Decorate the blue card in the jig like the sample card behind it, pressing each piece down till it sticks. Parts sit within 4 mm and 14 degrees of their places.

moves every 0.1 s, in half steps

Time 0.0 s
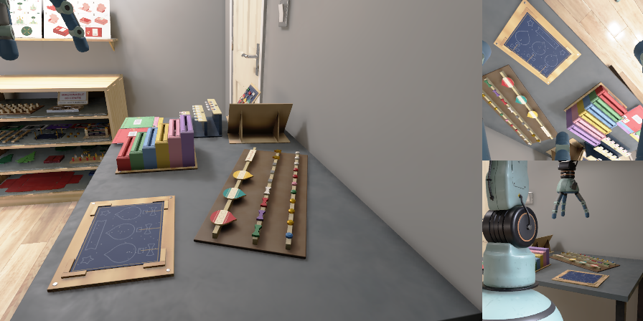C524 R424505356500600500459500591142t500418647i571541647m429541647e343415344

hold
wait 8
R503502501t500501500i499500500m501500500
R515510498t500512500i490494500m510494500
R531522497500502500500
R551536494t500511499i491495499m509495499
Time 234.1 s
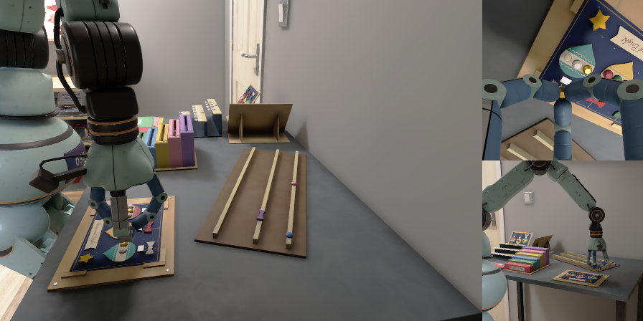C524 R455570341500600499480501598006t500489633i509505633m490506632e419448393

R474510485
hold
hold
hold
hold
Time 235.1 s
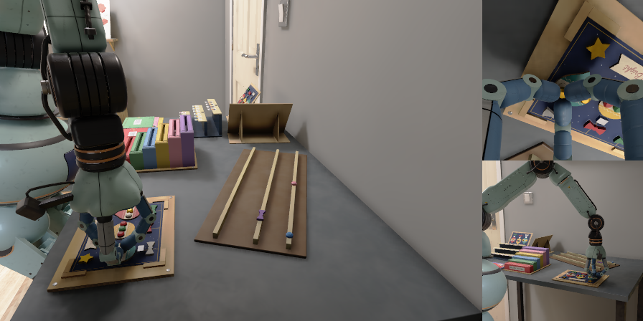C524 R452578340500600500480500598006t500489633i509505633m490506632e420452389

R500514500
R500512500i496497497m504495497
R500510500
R500508500
Rt500505496i495496496m506495495
Rt500506496i494496496
Rm507494495
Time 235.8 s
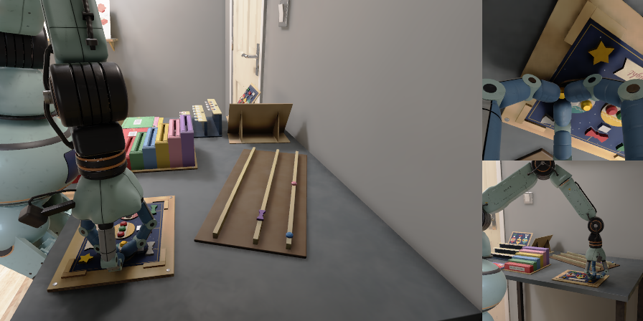C524 R452580340500600499480501598006t500488632i509505632m490506632e421453388

R500500500
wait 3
Rm506495495
R500504500t500502499i498498499m503498498
R500506500t500499500i501500500m499500500
Rt500497500i503501500m497501500
Rt500495500i505503500m495503500
Rt500493501i506504501m494504501
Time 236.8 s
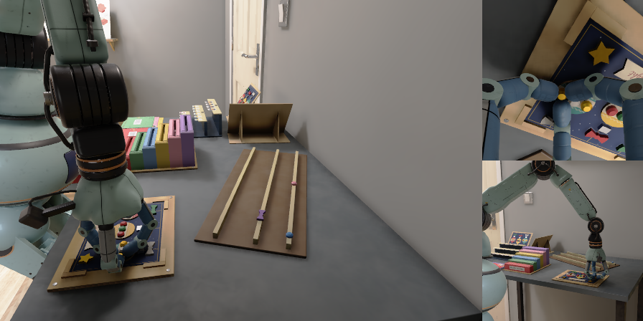C524 R452581340500600499480501598010t500486632i511506632m488506632e421453388

Rt500496500i506504501m494504501
Ri505504501m495504501
Ri504503501m496503501
Rm497502502
Rt500500501i502502502
R500500500m499501502
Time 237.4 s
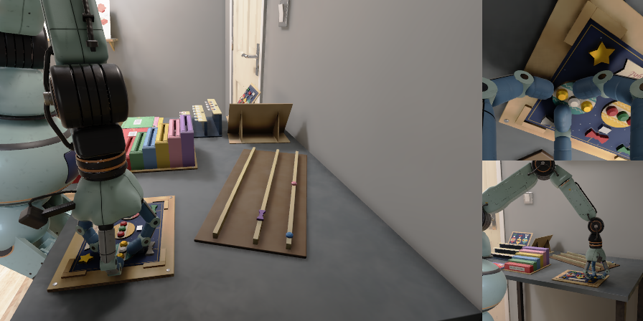C524 R452581340500600499480501598022t500482632i517510632m483510632e421453388

R500498500
R500496500i501501502
R500492500i500500501m500500501
R500482500i499499500m501499500
R500474500i498498499m502499499
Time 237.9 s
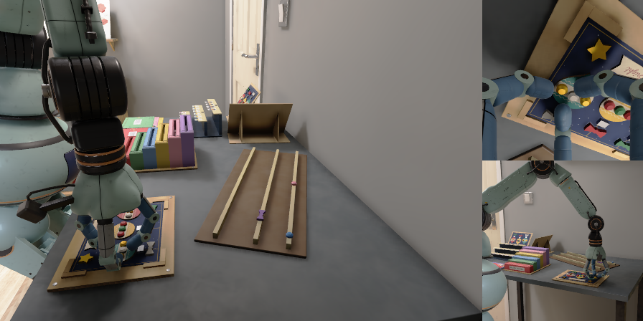C524 R452578340500600499480501598023t500482633i517511634m483510634e420452389

R500480500m502499499
hold
hold
R493484500t500497500i503502500m497501500
R485466502t500486501i513508502m486507502
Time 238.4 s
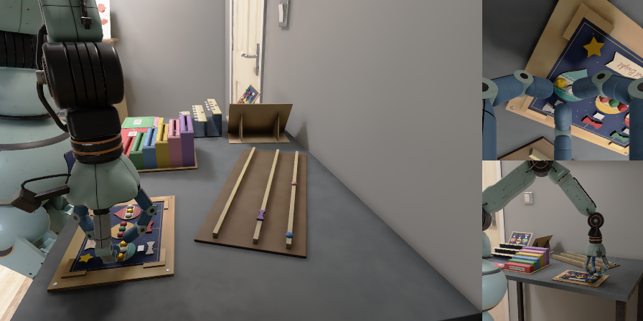C524 R451573340500600499480501598024t500480633i517510633m483510633e419450390

R474446504t500482507i520512512m479512512
R467430504t500474513i521512512m479512512
R458418505t500481511i518510510m483510510
R457412506m490506504
R457408506
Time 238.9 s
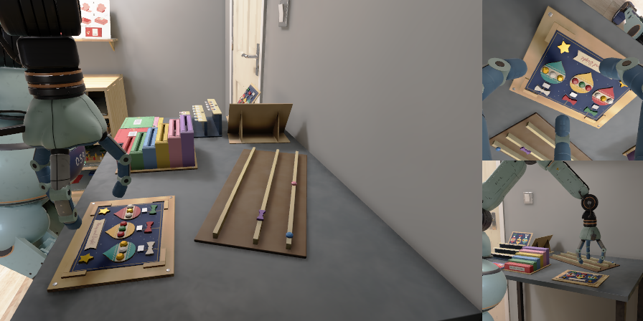C524 R440553341501600499480501598082t500452647i543525647m457524646e409436398

R459410507
R461420506t500498500
R465432505
R476448503
R485464502
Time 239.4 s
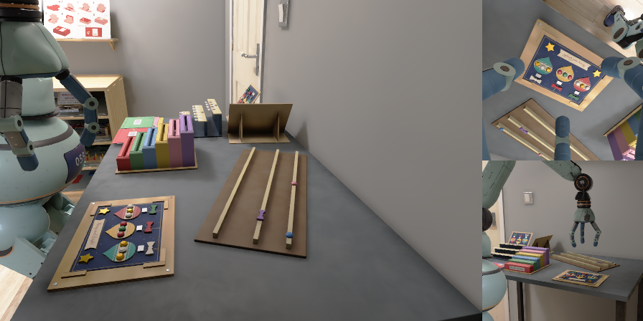C524 R432534343500600499480501598085t500450647i544525647m456525647e399426408

R493482500
hold
hold
hold
hold
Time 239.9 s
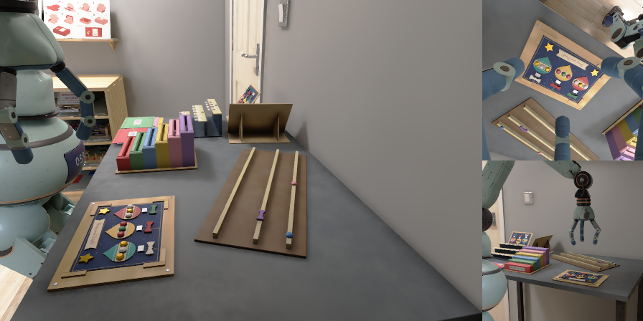C524 R431533343500600499480501598085t500450647i544525647m456525647e398426409

hold
hold
hold
hold
hold
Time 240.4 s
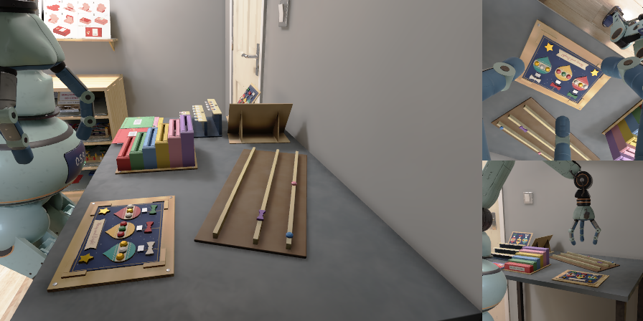C524 R431533343500600499480501598085t500450647i544525647m456525647e398426409

done
